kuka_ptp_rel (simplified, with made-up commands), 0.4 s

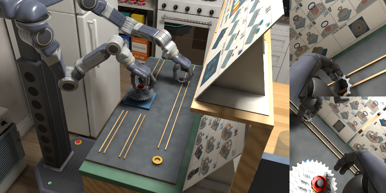R joints -67 26 44 111 -22 -90 0, 450 -18 119, 1 1 -100, 98 21 1, 56, tips 15 11 124, 24 82 125, 6 82 125, -10 41 66, -21 40 59. L joints 40 51 -74 83 23 -69 44, 599 194 57, 2 0 -100, -99 -12 -2, 42, tips 15 -17 124, 24 -75 125, 6 -74 125, -10 -40 61, -21 -40 55. Torso joints 663. Base. Camera 780 -1077 899, -23 76 -61, 95 30 3

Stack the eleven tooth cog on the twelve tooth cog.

R: PTP_REL {A1 17.13, A2 1.99, A3 5.29, A4 -4.73, A5 14.66, A6 0.62, A7 -24.14}
R: GRIP(55.1)
L: PTP_REL {A1 -1.31, A2 -1.21, A3 -2.87, A4 14.11, A5 -0.65, A6 -8.94, A7 3.44}
L: GRIP(27.0)
L: SET_ring({ring_x 0.1, ring_y -0.9, ring_z -2.3})
L: SET_little({little_x -0.3, little_y -1.0, little_z -2.6})
SET_torso({t1 1.9})
